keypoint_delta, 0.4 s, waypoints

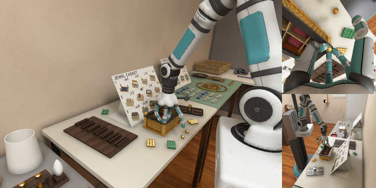R 139 423 780, 0 100 0, -75 0 -67, 12, tips 0 -13 146, 89 -28 145, 9 11 146, -9 11 146, -100 -32 140. Base. Camera 518, 2 35 94, 100 -5 0

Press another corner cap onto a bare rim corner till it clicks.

R500496500491500492508500507t500510494i501500500m495493495r506492495l499500500 B500500500
